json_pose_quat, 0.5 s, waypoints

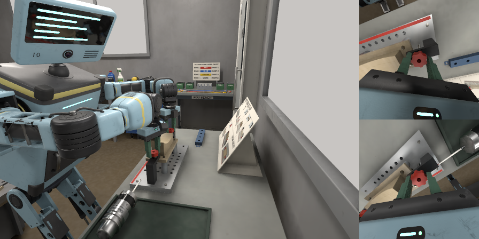R 451 6 132, 0 0 -100, -43 -90 0, 39. L 453 262 132, -1 0 -100, 51 86 0, 39. Base. Camera 714 -667 508, -21 93 -32, 98 21 -2
{"right": {"position": [0.451, 0.006, 0.132], "rotation": [0.000, 0.975, -0.221, -0.002], "gripper": 0.039}, "left": {"position": [0.453, 0.262, 0.132], "rotation": [0.003, -0.263, -0.965, 0.001], "gripper": 0.039}, "base": [0.000, 0.000, 0.000]}

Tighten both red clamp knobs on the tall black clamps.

{"right": {"position": [0.452, 0.007, 0.131], "rotation": [-0.001, 0.810, -0.587, -0.002], "gripper": 0.000}, "left": {"position": [0.454, 0.262, 0.132], "rotation": [0.003, -0.271, -0.963, 0.001], "gripper": 0.000}}
